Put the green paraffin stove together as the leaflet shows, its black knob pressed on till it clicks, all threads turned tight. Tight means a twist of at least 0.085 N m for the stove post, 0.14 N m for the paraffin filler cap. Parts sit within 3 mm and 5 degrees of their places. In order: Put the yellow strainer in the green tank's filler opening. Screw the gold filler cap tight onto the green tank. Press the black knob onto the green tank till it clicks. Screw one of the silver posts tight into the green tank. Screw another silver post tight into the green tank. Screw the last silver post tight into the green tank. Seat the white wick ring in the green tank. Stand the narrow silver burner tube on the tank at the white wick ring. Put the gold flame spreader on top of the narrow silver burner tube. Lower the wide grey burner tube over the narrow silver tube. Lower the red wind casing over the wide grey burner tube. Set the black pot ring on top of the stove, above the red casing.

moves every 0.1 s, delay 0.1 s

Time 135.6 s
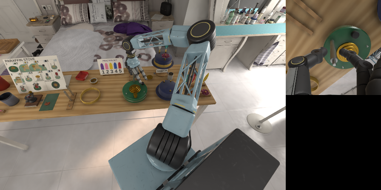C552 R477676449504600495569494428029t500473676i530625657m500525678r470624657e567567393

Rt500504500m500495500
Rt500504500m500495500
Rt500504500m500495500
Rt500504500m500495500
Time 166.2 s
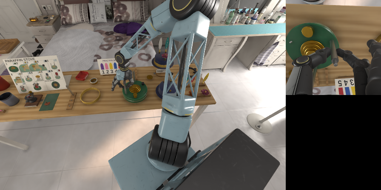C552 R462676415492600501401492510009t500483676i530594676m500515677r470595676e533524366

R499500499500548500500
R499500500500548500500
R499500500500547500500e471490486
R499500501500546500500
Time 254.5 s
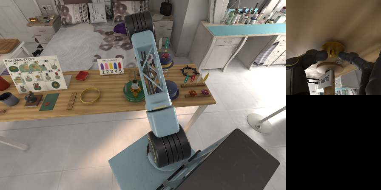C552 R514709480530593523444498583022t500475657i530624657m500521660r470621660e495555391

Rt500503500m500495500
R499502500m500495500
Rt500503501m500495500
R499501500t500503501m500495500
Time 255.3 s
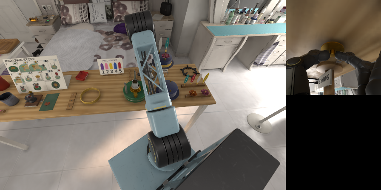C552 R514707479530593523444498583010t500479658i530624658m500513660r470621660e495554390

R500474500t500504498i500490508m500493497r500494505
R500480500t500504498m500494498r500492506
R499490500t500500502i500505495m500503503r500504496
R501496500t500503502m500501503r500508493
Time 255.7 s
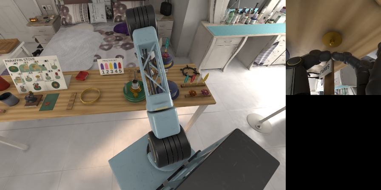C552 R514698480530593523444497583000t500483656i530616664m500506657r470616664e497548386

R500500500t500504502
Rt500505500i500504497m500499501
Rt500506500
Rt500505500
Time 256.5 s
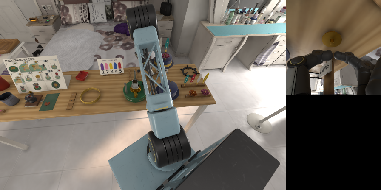C552 R514699480529593523444497583008t500484658i530625657m500515660r470625657e498548387

R500505499498501505500t500490500m500510500
R499505498498501505500
R499506499498501505500
R498508499499500505500t500498500
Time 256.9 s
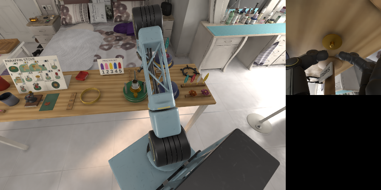C552 R513701479523595520445496583026t500475658i530625657m500524660r470625657e504549389

R501511500499500504500
R502517500499500503500t500499500
R502519501
R501515501
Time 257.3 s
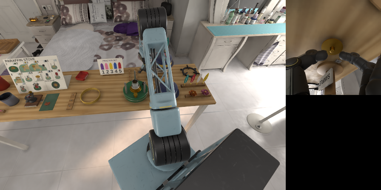C552 R513708479519596518445495584027t500474658i530625657m500524660r470625657e508552392

R501509501
hold
hold
Rt500500501m500499500
Rt500503501m500495500
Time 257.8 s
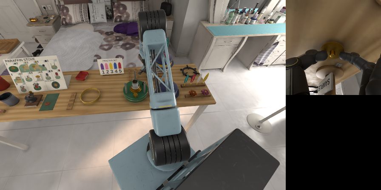C552 R514710480519596518445495584027t500474657i530625657m500524660r470625657e508554393

Rt500504501
Rt500504501m500495500
Rt500503501m500495500
Rt500502501m500495500
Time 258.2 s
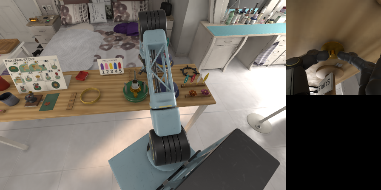C552 R514710480519596518445495584017t500478657i530625657m500519660r470625657e508554393

Rt500502501m500495500
Rt500503501m500495500
Rt500503501m500495500
Rt500499500m500499499
R500502500t500502499i500498502m500493496r500497502
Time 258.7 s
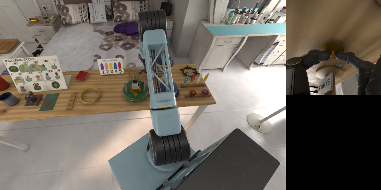C552 R514709480519596518445495583010t500480658i530625657m500514661r470625657e508554393

Rt500506497i500494505m500488493r500494505
Rt500508496i500492507m500485491r500493506
R500499499i500492506r500492506
R499496499t500509497i500492506m500485492r500492506
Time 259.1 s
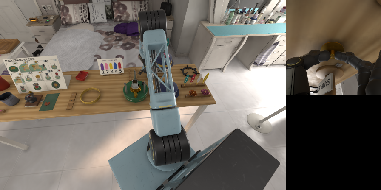C552 R514710480519596518445495583008t500481656i530619662m500512659r470619662e508554393

R498487499i500492506r500492506
R497477498t500506498i500492505m500490495r500492505
R497474497t500503499i500492505m500493497r500492505
R497478498t500504499i500492505m500492496r500492505
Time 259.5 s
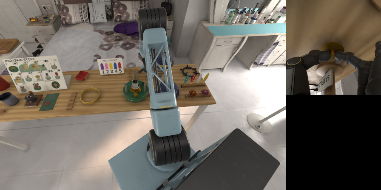C552 R513704479519596519445495583008t500482657i530609669m500512660r470609669e508549389

R498486499t500505498i500492505m500490495r500492505
R499494500t500506497i500493504m500488493r500492504
Rt500508496i500496502m500487492
Rm500485491
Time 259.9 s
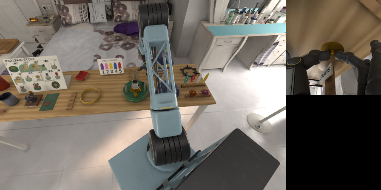C552 R512699478519596519445495584008t500481657i530600674m500512660r470599674e508547388

Rt500509495i500498500r500496501
Ri500498501
Rt500510495i500497501m500484490
R499500500i500496501
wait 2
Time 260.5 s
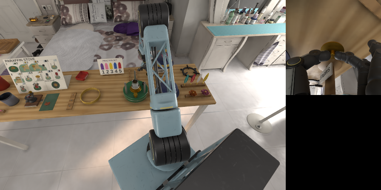C552 R512699478519596518445495584007t500482657i530595676m500512660r470594676e508547388

hold
R497496500
R493493501
R489487499
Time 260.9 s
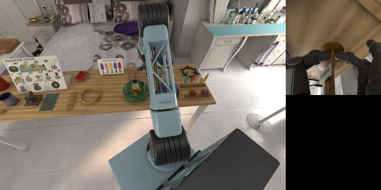C552 R511697479519596519445495584007t500482657i530594676m500512660r470594676e507546387

R489482497500499500500
R490474493
R492466489500498500500
R492458485499497500500
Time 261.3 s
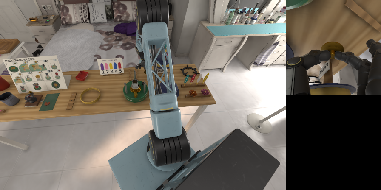C552 R506687476519596519444494583007t500482657i530594676m500512660r470594676e507539381

R491451483499497500500
R490449481499497500500
R488451479499496500500
R486459474499496500500
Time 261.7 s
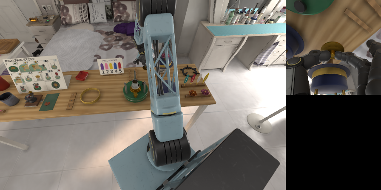C552 R503667468518596520440495579007t500482657i530594676m500512660r470594676e509526368

R483468470500496500500
R478479462499497500500
R475488457499497500500
R474495453499497500500
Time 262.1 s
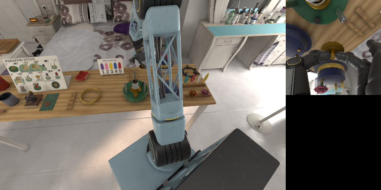C552 R494657453516596521436495576007t500482657i530594676m500512660r470594676e507516354

R473499452499496500500
R474502455499496500500
R477504461
R483506471499498500500e498495488
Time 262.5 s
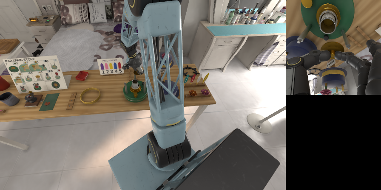C552 R484658435515596521432495573007t500482657i530594676m500512660r470594676e504510342

R489508480
R495507490
R498506496
R499503499
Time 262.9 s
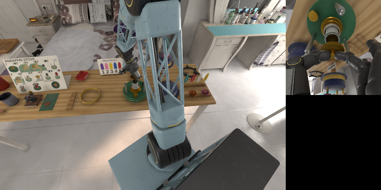C552 R481661429515597521431495572007t500482657i530594676m500512660r470594676e503510341

R500501500500500501500
hold
hold
R500502501
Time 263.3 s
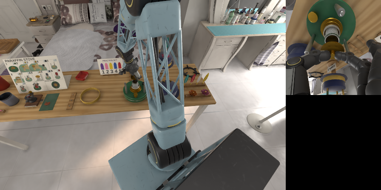C552 R481661429515597521431495572007t500482657i530594676m500512660r470594676e504510341

R501506501
R501514501
R501520501
R500520501
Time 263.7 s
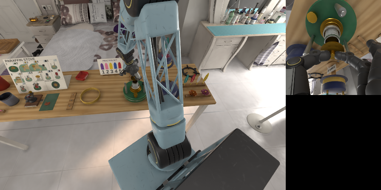C552 R481666429515597521431495572007t500482657i530594676m500512660r470594676e502512345

R500516500
R500511499
R500508499
R500506500
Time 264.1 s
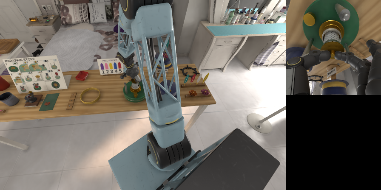C552 R481672429515597521431495572007t500482657i530594676m500512660r470594676e500514348

R500505500
hold
hold
hold
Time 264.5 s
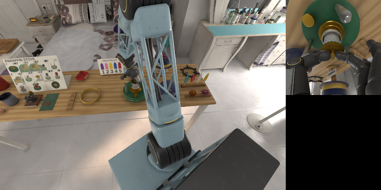C552 R481673429515597521431495572007t500482657i530594676m500512660r470594676e499515349

Rt500507497m500487494
Rt500502499m500495498
Rt500499500m500499500
Rm500500499
Rm500501499
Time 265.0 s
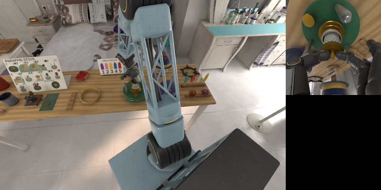C552 R481673429515597521431495572010t500480657i530594676m500514661r470594676e499515349

Rt500499499
Rt500497500i500504498m500503500r500504498
Rt500492500i500512494m500509499r500512494
Rt500492501i500516491m500510500r500516491
Rt500492501i500521488m500507500r500521488
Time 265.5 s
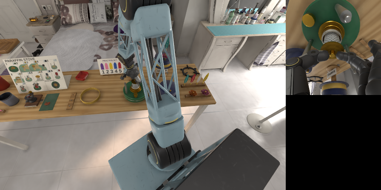C552 R481673429515597521431495572022t500475657i530603671m500521660r470604671e499515349

Rm500502500r500514491
Rt500496501i500511493r500511492
Ri500508494r500508494
R500498500
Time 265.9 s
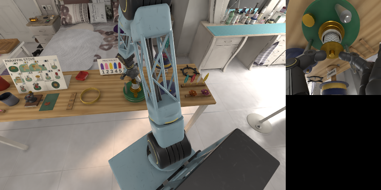C552 R481673429515597521431495572029t500471657i530621660m500523660r470620661e499515349

R500493500t500499502r500504496
R500483500t500501501i500503497
R500474500t500504500r500501499
R500467500t500505499
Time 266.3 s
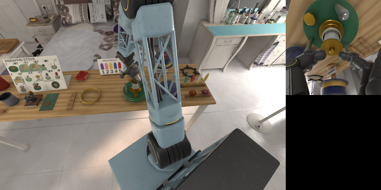C552 R481666429515597521431495572029t500471658i530622659m500523660r470624657e502512345

R500466500
R500471500
R501480500
R500490500t500501500
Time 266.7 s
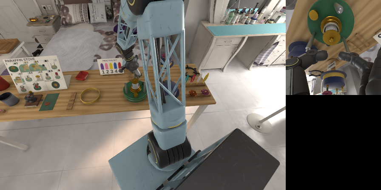C552 R481655429514597521431495572025t500474658i530622659m500523660r470625657e506508338

hold
hold
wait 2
B500500505
B500500513
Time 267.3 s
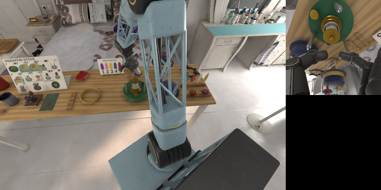C552 R481654429515597521431495572025t500475658i530622659m500523660r470625657e506508337

B500500523
R499500500 B500500532
R499500500 B500500542
B500500550
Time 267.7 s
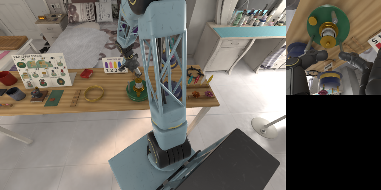C552 R481654429514597521431495572025t500475658i530622659m500523660r470625657e505508337

R499500499 B500500557
B500500563
R499500500500499500500 B500500569
B500500574
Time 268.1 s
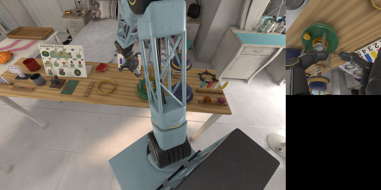C552 R481654429514597521431495572025t500475658i530622659m500523660r470625657e504508337

B500500577
R500499499 B500500579
B500500580
B500500581
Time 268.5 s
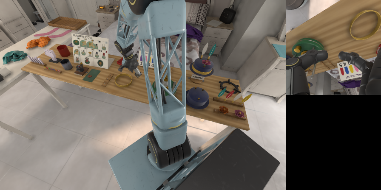C552 R481654429514597521430495572025t500475658i530622659m500523660r470625657e504508336

B500500579
B500500576
B500500572
B500500567
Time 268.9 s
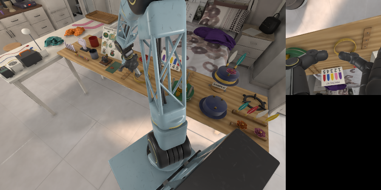C552 R481654429514597521430495572025t500475658i530622659m500523660r470625657e504508337

B500500561
R501500500 B500500554
B500500546
B500500538
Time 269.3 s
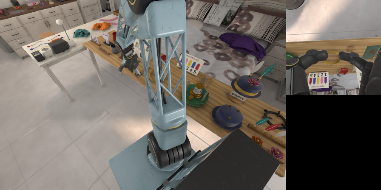C552 R481654429515597521430495572025t500475658i530622659m500523660r470625657e505508337

R501500501 B500500529
B500500520
B500500510
R502500500 B502500502
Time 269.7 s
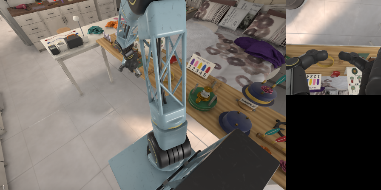C552 R481654429514597521430495572025t500475658i530622659m500523660r470625657e506508337

B508500499
B516500499
Ri500504496 B524500500
B531500500
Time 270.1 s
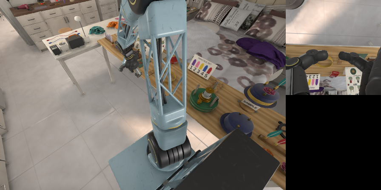C552 R481654429514597521430495572025t500475658i530622659m500523660r470625657e505508339

B538500500
B544500500
B550500500
B556500500
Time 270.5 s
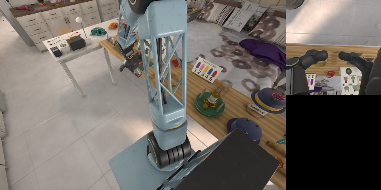C552 R481654429514597521430495572025t500475658i530622659m500523660r470625657e504508340

B561500500
B565500500
B569500500
B572500500
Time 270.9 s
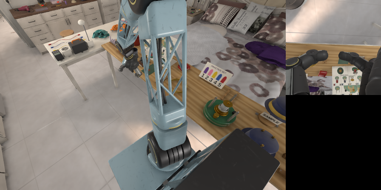C552 R481654429514597521430495572025t500475658i530622659m500523660r470625657e504508340

B574500500
B575500500
R500500500 B576500500
B575500501
